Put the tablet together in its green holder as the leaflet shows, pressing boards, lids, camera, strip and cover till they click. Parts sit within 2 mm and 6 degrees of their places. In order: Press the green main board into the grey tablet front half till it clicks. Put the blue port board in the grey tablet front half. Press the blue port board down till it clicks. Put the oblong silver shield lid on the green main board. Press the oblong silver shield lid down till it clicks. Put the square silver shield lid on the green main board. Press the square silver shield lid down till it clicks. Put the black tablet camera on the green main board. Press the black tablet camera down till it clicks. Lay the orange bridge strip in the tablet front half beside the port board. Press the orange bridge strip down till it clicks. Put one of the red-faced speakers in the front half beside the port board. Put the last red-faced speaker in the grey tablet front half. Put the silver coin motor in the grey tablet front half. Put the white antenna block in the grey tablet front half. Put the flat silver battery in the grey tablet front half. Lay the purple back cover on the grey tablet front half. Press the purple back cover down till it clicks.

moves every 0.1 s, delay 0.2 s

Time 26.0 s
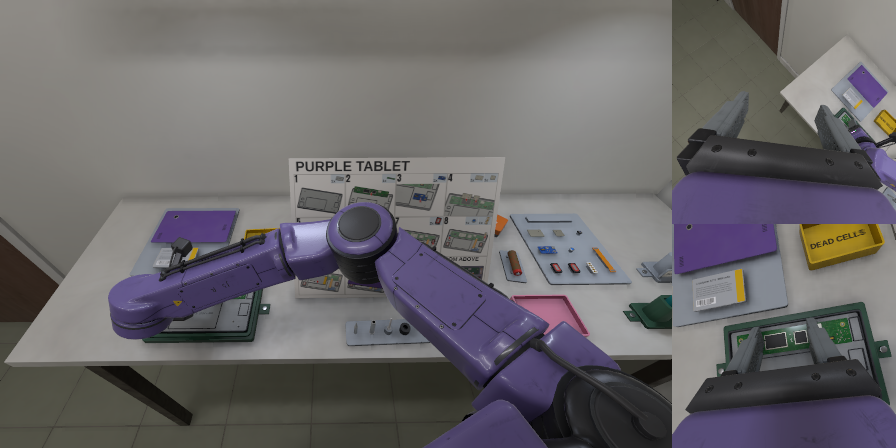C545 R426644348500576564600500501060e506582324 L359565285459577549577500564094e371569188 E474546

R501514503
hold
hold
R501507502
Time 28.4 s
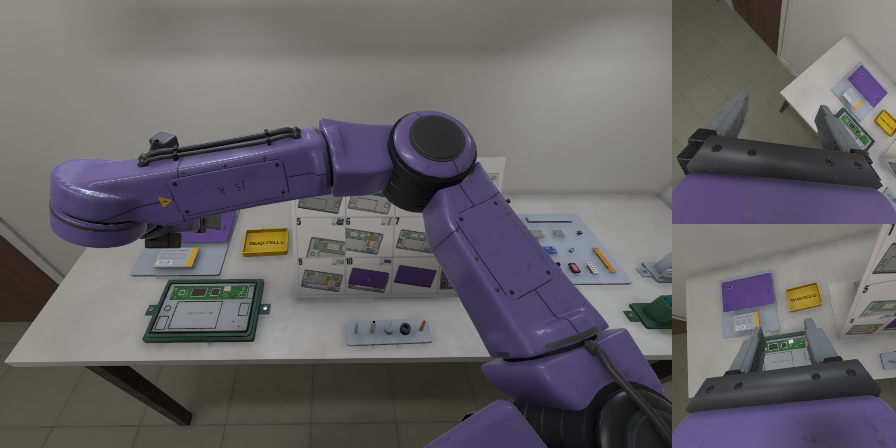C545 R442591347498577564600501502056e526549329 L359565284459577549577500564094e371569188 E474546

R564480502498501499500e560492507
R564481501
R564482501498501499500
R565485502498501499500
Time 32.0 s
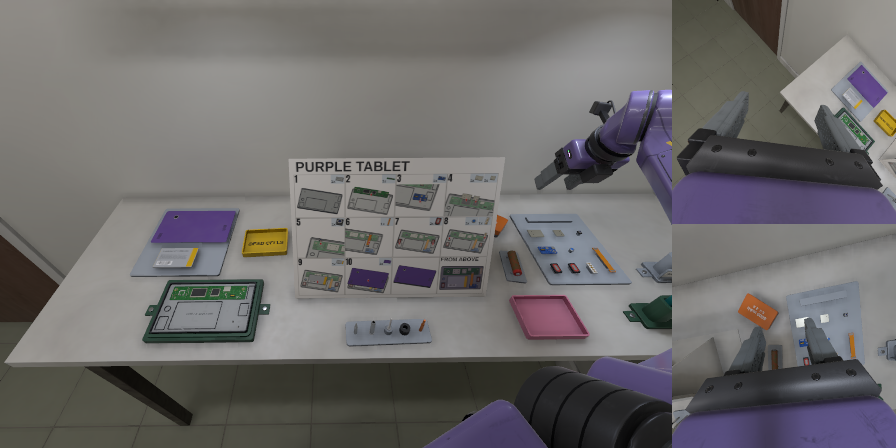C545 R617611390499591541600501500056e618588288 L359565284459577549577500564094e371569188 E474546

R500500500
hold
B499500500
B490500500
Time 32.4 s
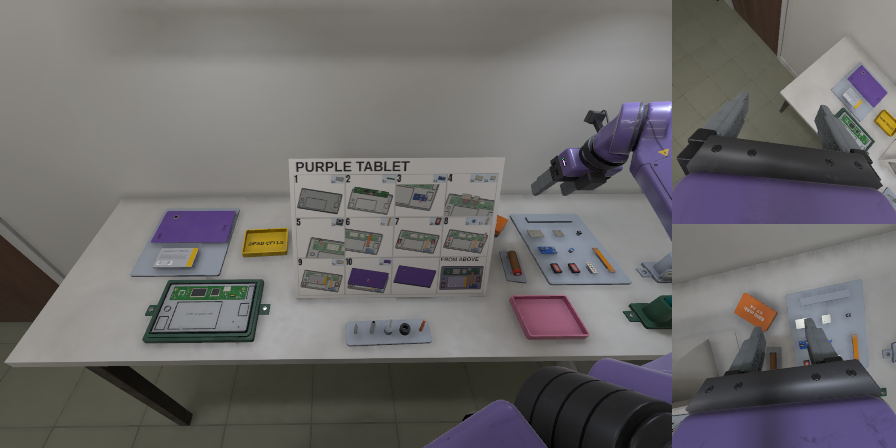C545 R618612390500591541600500500056e619588288 L359565284459577549577500564094e371569188 E474546

B475500500
B462500499
B460500499
B468500499
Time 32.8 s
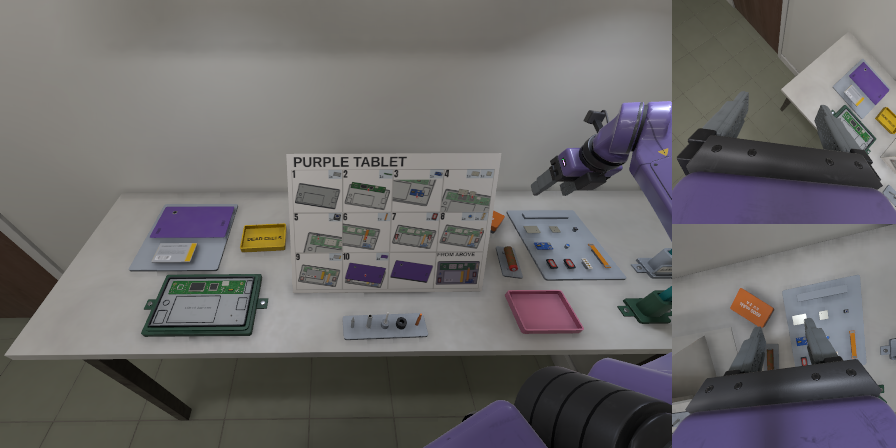C545 R618612389500592540600500500056e619588287 L359565284459577549577500564094e372569187 E474546

B483500500
hold
hold
hold
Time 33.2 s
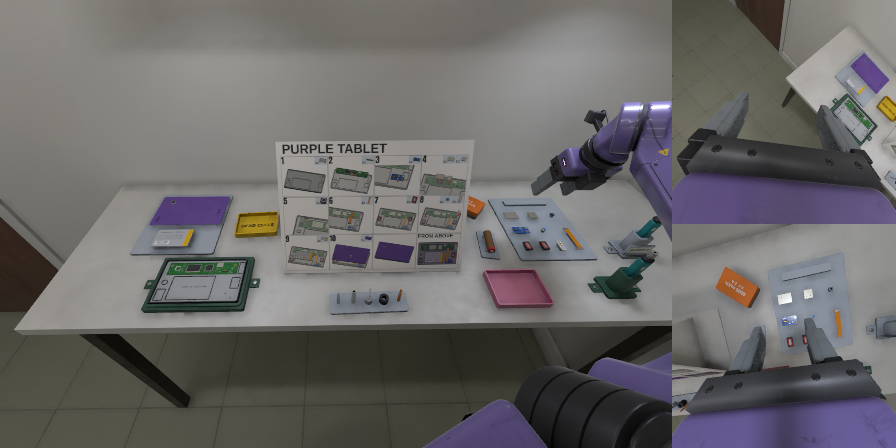C545 R617612390500591541600501500056e618588288 L358565285459577549577500564094e371569189 E474546

hold
hold
hold
hold
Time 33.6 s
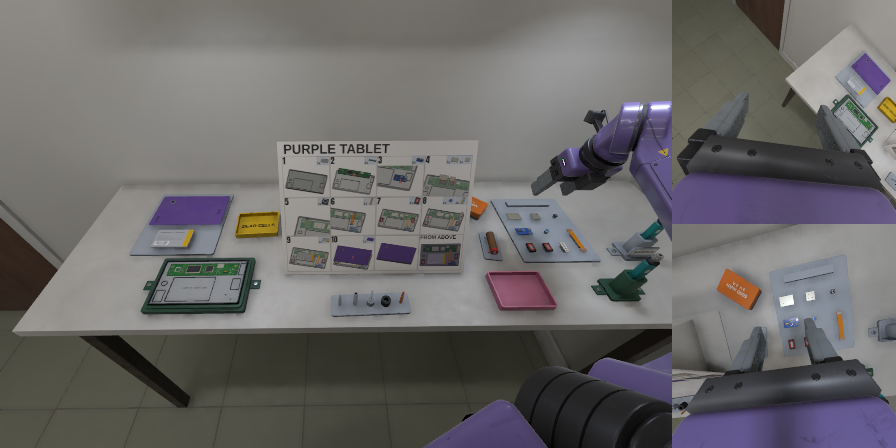C545 R617612390500591541600500500056e618588288 L358565285459577549577500564094e371569189 E474546

hold
hold
hold
R500500500
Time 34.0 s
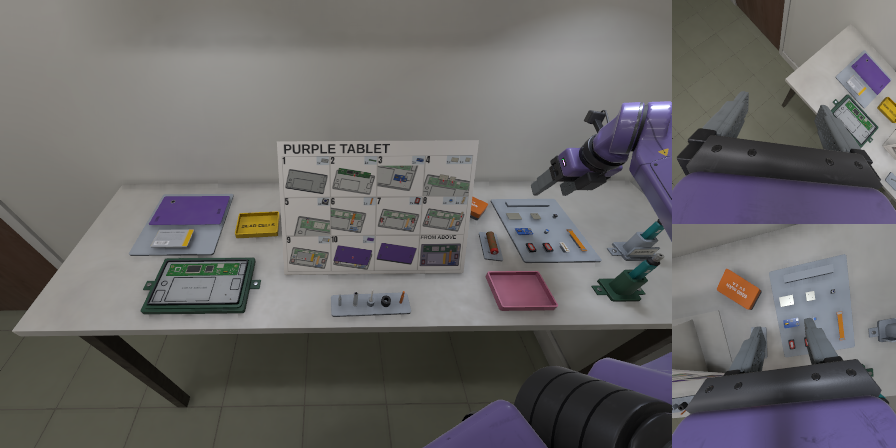C545 R618612390500591541600500500056e618588288 L359565284459577549577500564094e371569188 E474546

R500502501
R501518503
R503537505
R505550507
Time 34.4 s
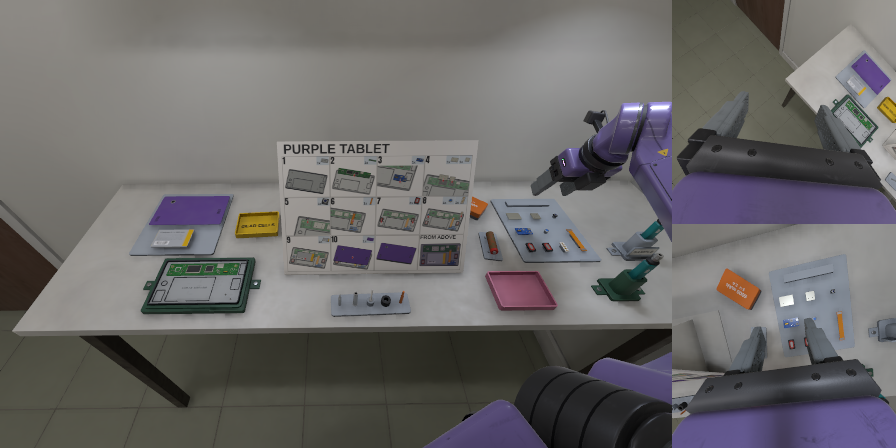C545 R618614390500591541600500500056e618588288 L359565284459577549577500564094e371569188 E474546

R506553508
R505551507
R504548506
R502536504
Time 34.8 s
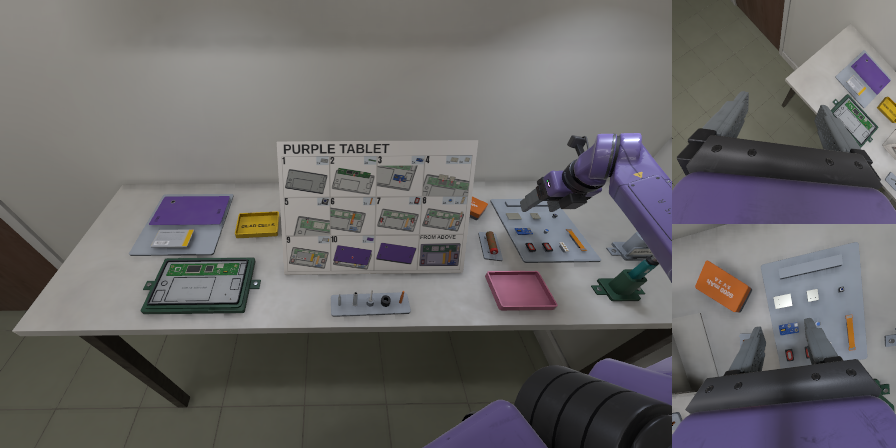C545 R619632393500592540600500500056e618591287 L359565284459577549577500564094e371569188 E474546

R501524502
hold
hold
R500500500
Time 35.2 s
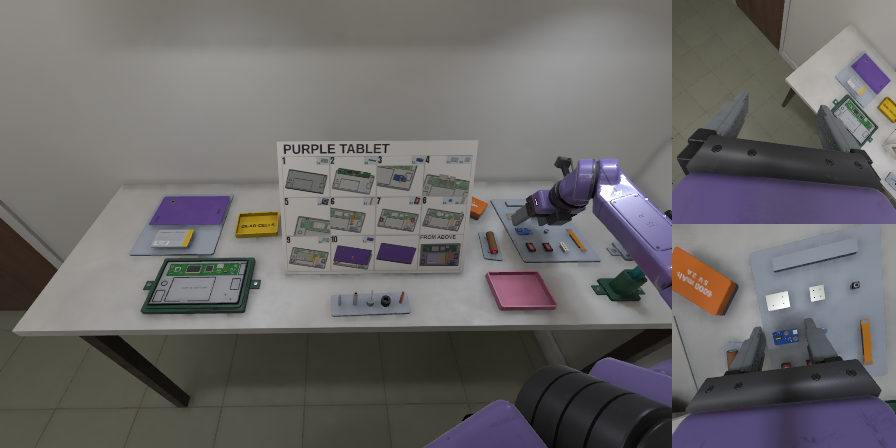C545 R620642394500591541600500500056e617592288 L359565284459577549577500564094e371569188 E474546

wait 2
R500504500500499500492
R499508500
R499511500
R500510500
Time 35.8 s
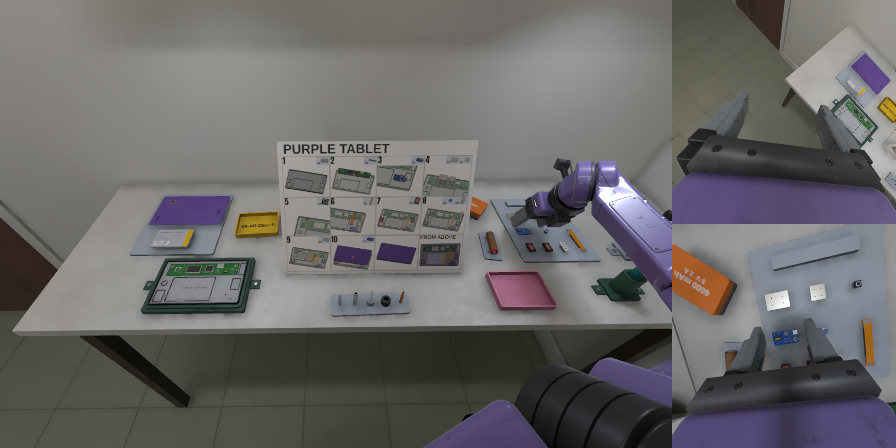C545 R620643394499591541600500500048e617593288 L359565284459577549577500564094e371569188 E474546

R500507500
hold
hold
hold
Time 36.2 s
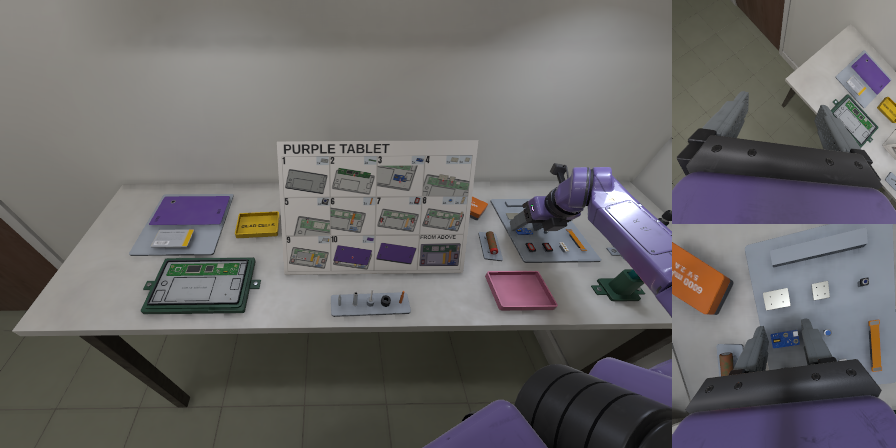C545 R620646394499591541600500501048e617593288 L359565284459577549577500564094e371569188 E474546

R500499500
R500499500500500500488
hold
hold
hold
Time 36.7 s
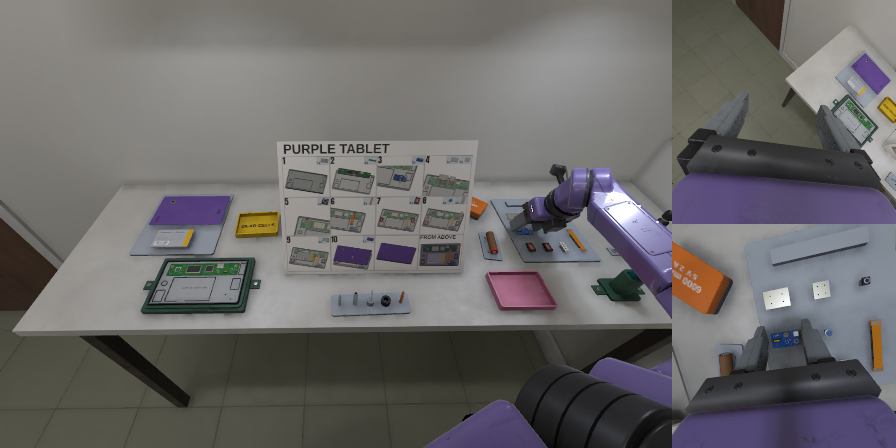C545 R620646394499591541600500501039e617593288 L359565284459577549577500564094e371569188 E474546

R500501500500500500497
hold
R500497500
R497480498500500500496
R494460496500500499508
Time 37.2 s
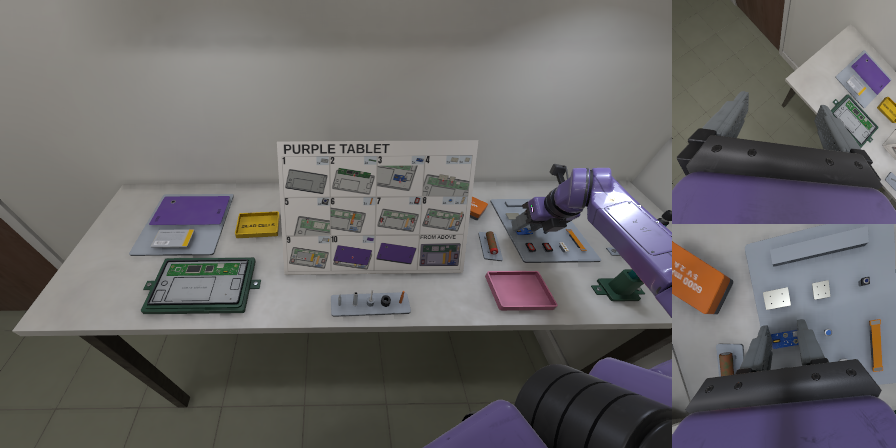C545 R620646394499591541600500501037e617593288 L359565284459577549577500564094e371569188 E474546

R489444492
R483440487
R475442483
R467449478
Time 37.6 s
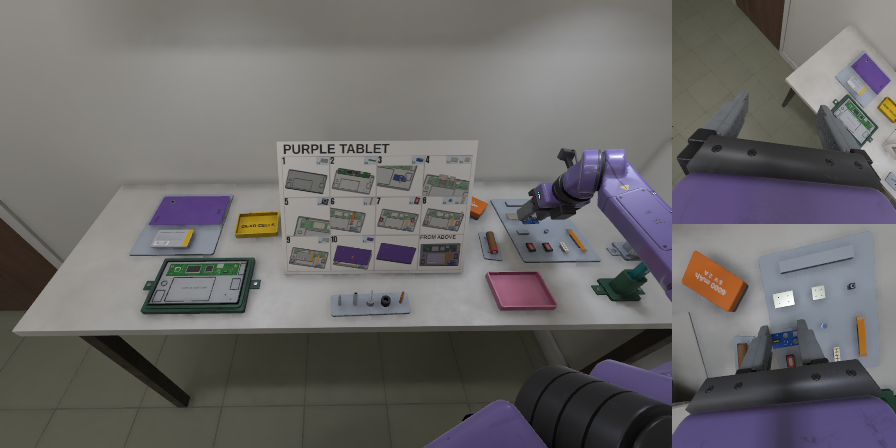C545 R616629392500591541600500501037e618592286 L359565284459577549577500564094e371569188 E474546

R458460474
R451469470
R447476468499499501500
R446479466
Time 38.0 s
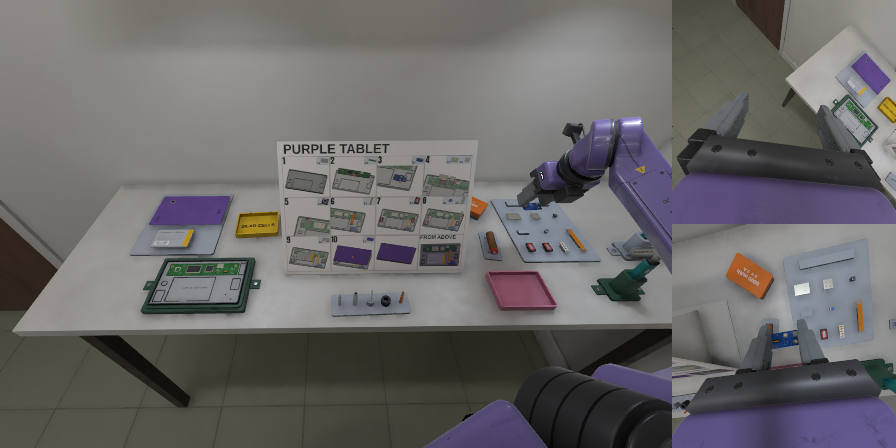C545 R603614383500591541600499501037e619591283 L359565284459577549577500564094e371569188 E474546

R445481466
R444482467
R442485469
R441488470
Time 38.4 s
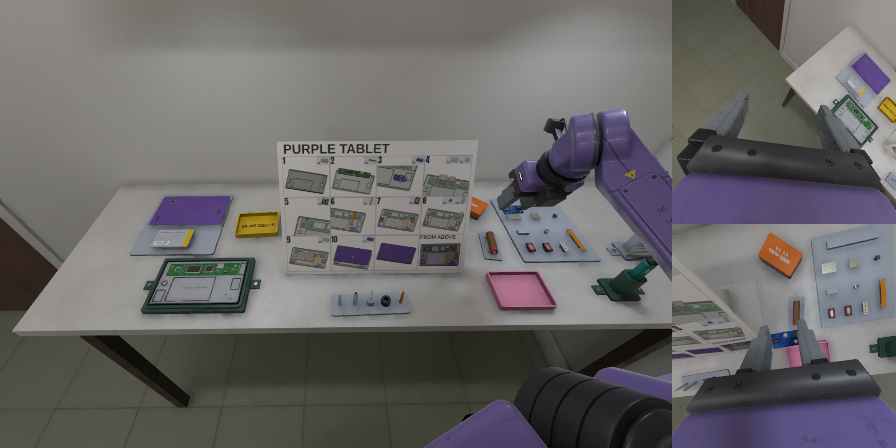C545 R583607371500591541600500501037e619591281 L359565284459577549577500564094e371569188 E474546

R439493472
R438496474
R437499475
R437500476
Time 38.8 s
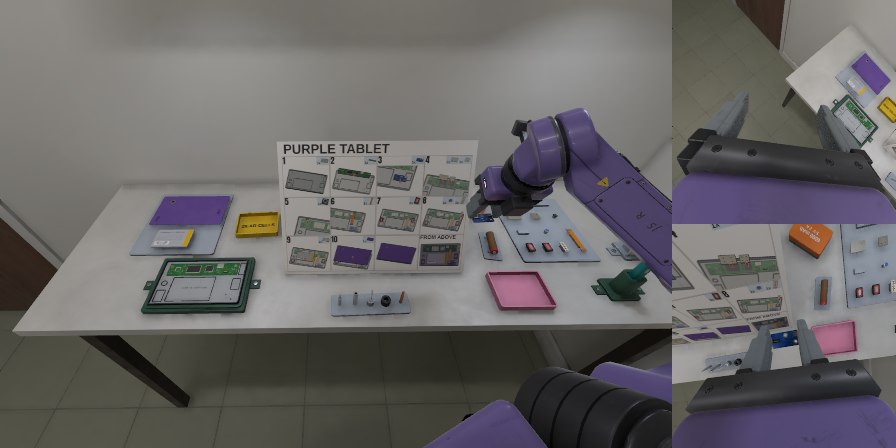C545 R562603361500591541600500501037e619588287 L359565284459577549577500564094e371569188 E474546

R436500477
R436500478
R435500480
R435501482
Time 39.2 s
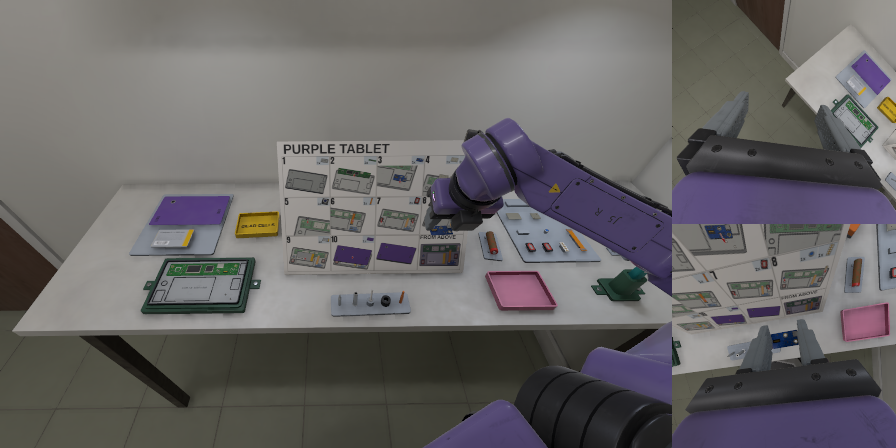C545 R540603353500591541600500501037e614577300 L359565284459577549577500564094e371569188 E474546

R434501485
R434501487e449458544
R433500488e442463541
R433501488e438471537
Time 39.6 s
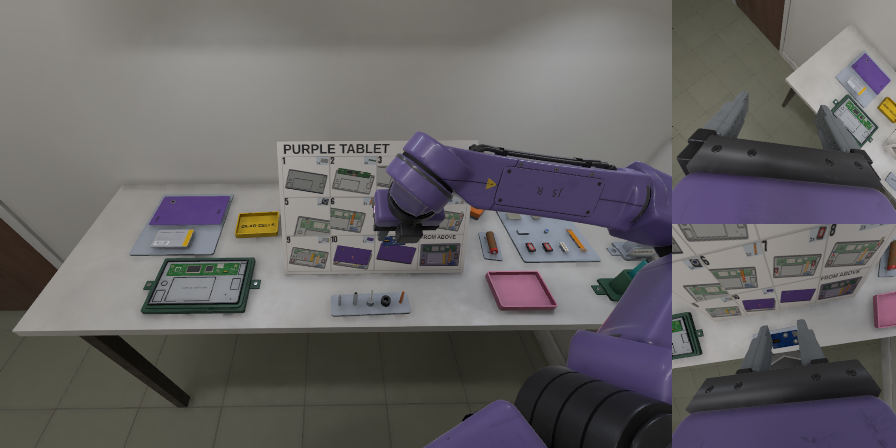C545 R517603347500591541600499501037e600560316 L359565284459577549577500564094e371569188 E474546

R433502489e434477532
R433505491
R433509494
R433513497
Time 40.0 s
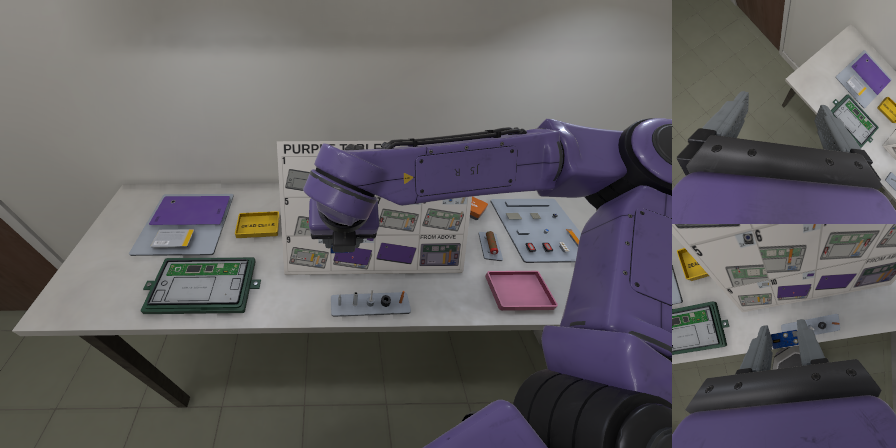C545 R494604344500591541600499501037e577551329 L359565284459577549577500564094e371569188 E474546

R434517499
R435520500
R435521501
R436521501
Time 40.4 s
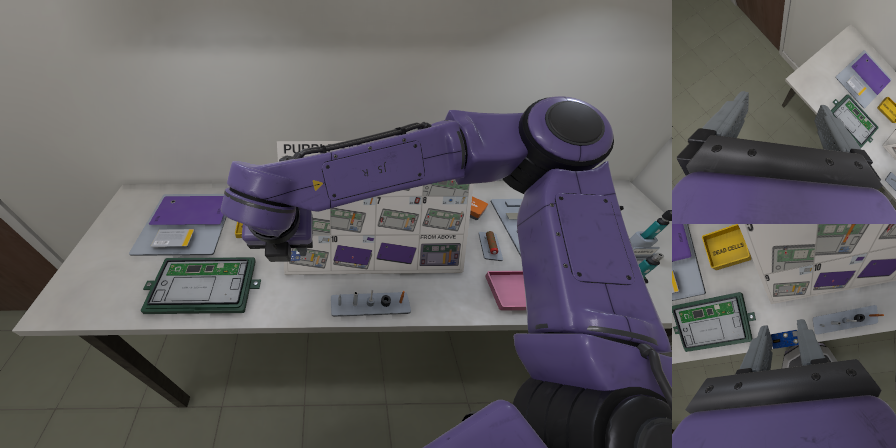C545 R471609343500592540600499501037e553550334 L359565284459577549577500564094e371569188 E474546

R437523502
R441526502
R452534502
R466543502
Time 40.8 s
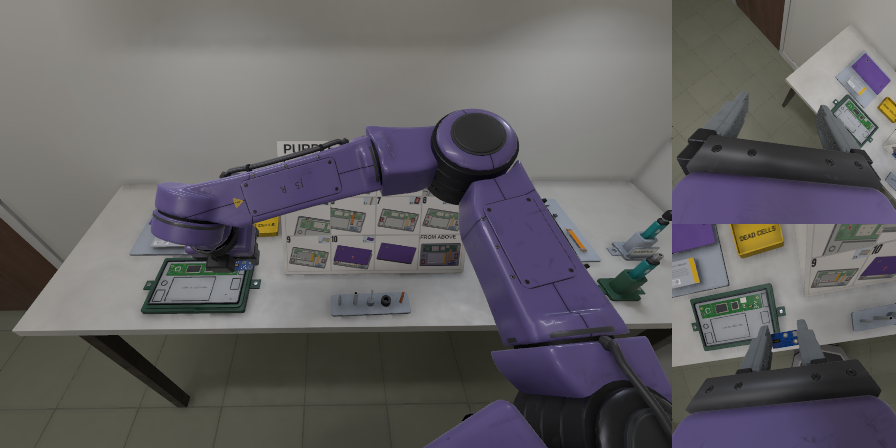C545 R449617344500592540600499501037e531555333 L359565284459577549577500564094e371569188 E474546

R477549502
R483549502
R489538502
R494525501
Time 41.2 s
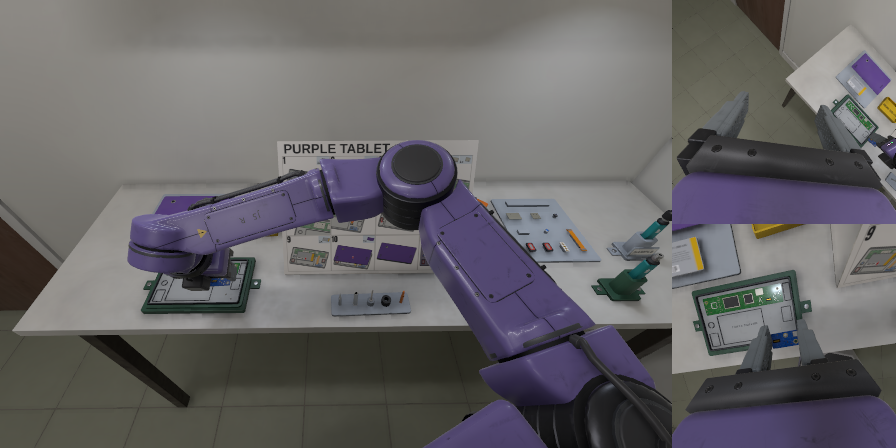C545 R438633344500592540600500501037e520565331 L359565284459577549577500564094e371569188 E474546

hold
R500504500
hold
hold
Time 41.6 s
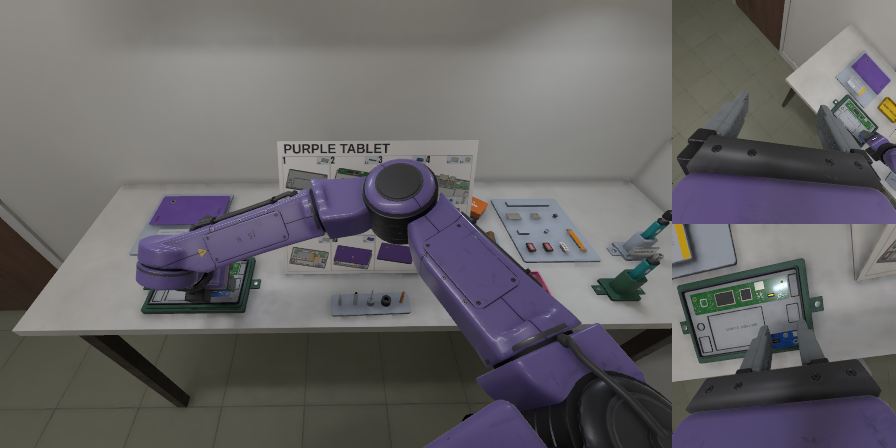C545 R437639345499591541600500501037e518569331 L359565284459577549577500564094e371569188 E474546

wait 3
R500503500
R500506501
R500509501500501500500
R500509501
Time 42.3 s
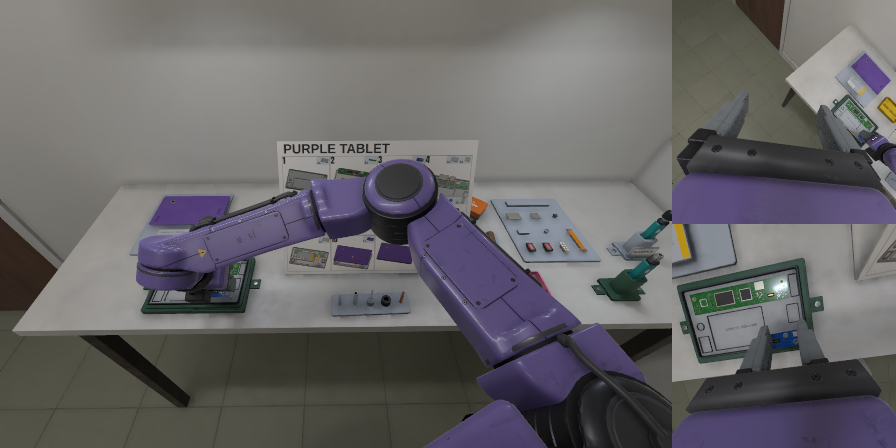C545 R437640345499591540600500501037e518569331 L359565284459577549577500564094e371569188 E474546

R500508501
R500508502
R500507501
R500507501
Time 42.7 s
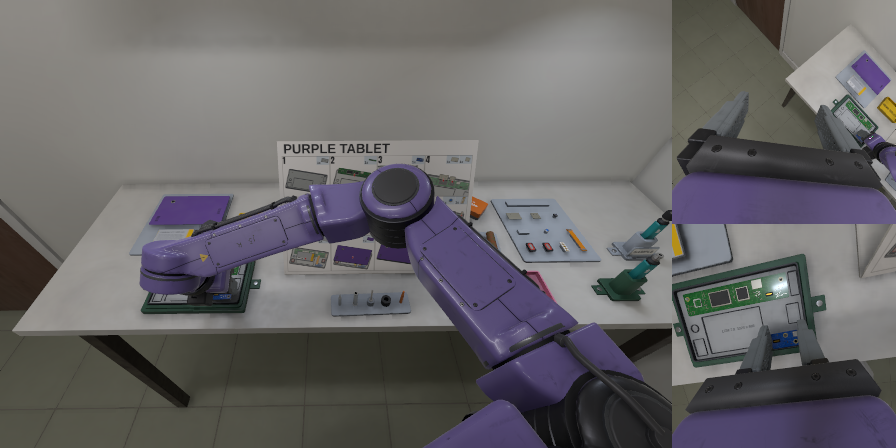C545 R437643345500591540600500501037e517571331 L359565284459577549577500564094e371569188 E474546

R500504500
hold
hold
hold
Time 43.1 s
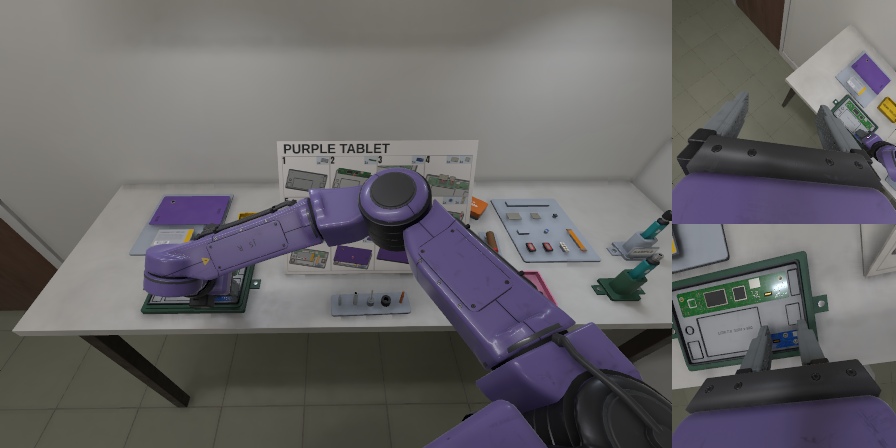C545 R436645345500591541600500501037e517572331 L359565284459577549577500564094e371569188 E474546

R500500500500500500510
R500500500500500500505
hold
hold
R500500500
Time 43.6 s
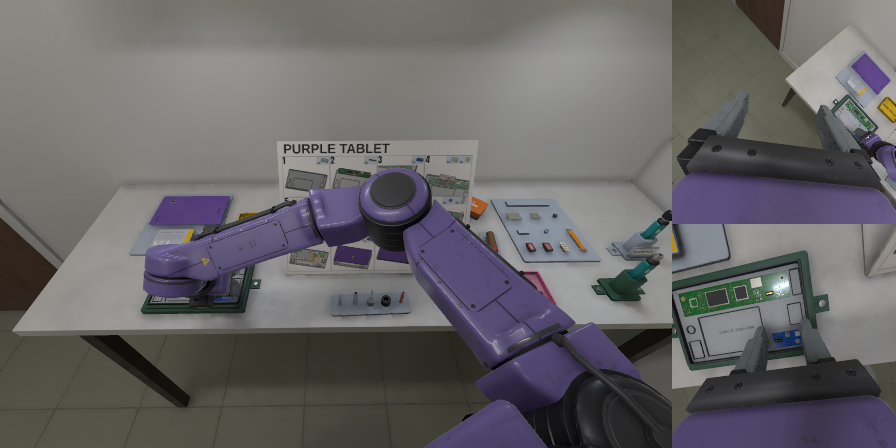C545 R436645345499591540600500501042e517572331 L359565284459577549577500564094e371569188 E474546

hold
R500499500
R500495500
R501493499503500500500
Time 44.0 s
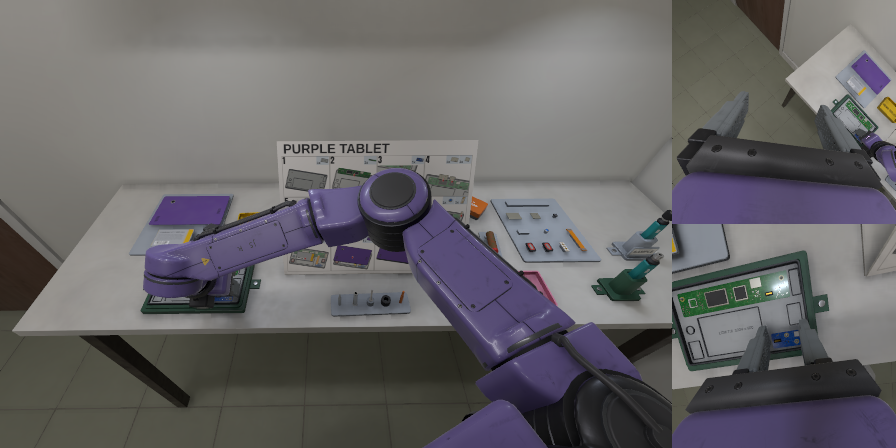C545 R436645345500591541600500501042e517572331 L359565284459577549577500564094e371569188 E474546

R501494498509500500500
R502497498513500500500
R502498498516501500500
R501499498513500500500
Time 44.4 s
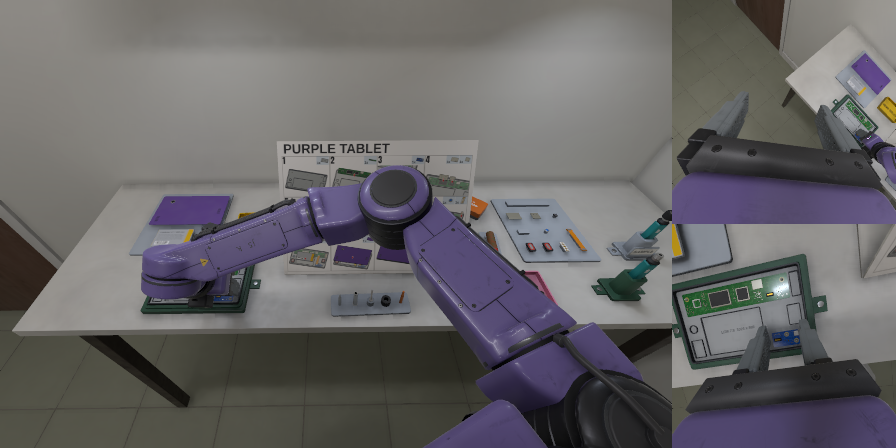C545 R437643345500589546600500501042e516570330 L359565284459577549577500564094e371569188 E474546

R501499498508500500500
hold
hold
R500500500500500500460
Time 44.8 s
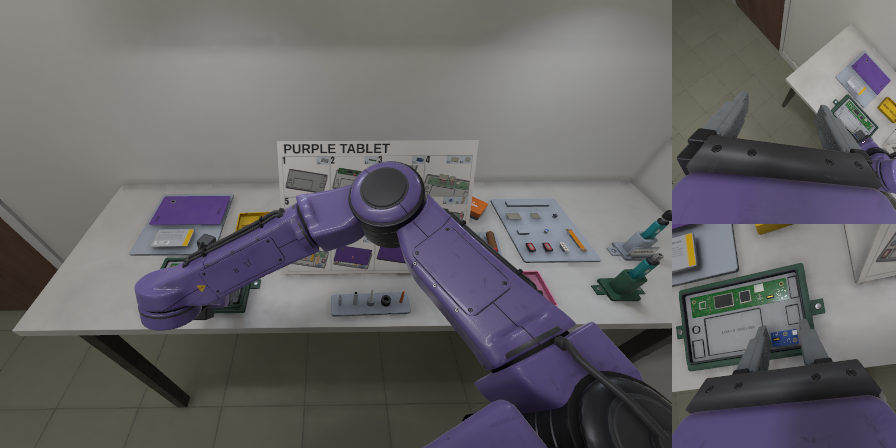C545 R437643344500581558600500500042e514568329 L359565284459577549577500564094e371569188 E474546

R500500500500500500460
R500500500500500500460
hold
hold
